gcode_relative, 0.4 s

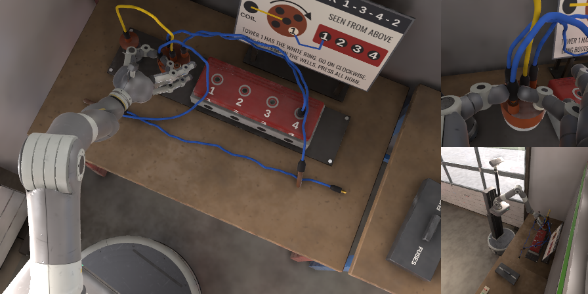R 735 278 179, 95 4 -31, 3 -100 -6, 10, tips 0 -19 157, 30 93 177, 0 14 161, -30 93 177. Base. Camera 360 -190 1507, 19 13 -97, 58 -81 0

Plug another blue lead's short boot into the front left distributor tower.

G91 G1 X1.3 Y0.5 Z-11.0 A0.0 B0.0 C0.0 S0.0
M100 (middle) 0.0 0.8 1.0
